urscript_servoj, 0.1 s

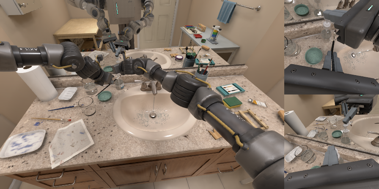R joints 77 -6 -74 40 -23 -20 -105, 822 105 1042, 76 48 -45, 53 -85 0, 0. L joints 106 24 -119 89 -38 -9 -51, 699 130 1022, 54 -28 -80, -47 -88 0, 5. Torso joints 764. Base. Head -5 44. Camera 129 -7 1463, 71 -6 -70, -8 -100 0
servoj([1.3355, -0.1025, -1.2892, 0.6985, -0.3930, -0.3468, -1.8342]) # right
rq_move(255) # right
servoj([1.8430, 0.4128, -2.0804, 1.5543, -0.6634, -0.1493, -0.8987]) # left
rq_move(244) # left
set_torso([0.764])
set_base([0.000, 0.000, 0.0000])
set_head([-0.0793, 0.7760])

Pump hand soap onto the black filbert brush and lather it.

servoj([1.3665, -0.1010, -1.2726, 0.7060, -0.4504, -0.3622, -1.8124]) # right
rq_move(254) # right
servoj([1.8444, 0.4130, -2.0800, 1.5544, -0.6643, -0.1481, -0.8984]) # left
rq_move(255) # left
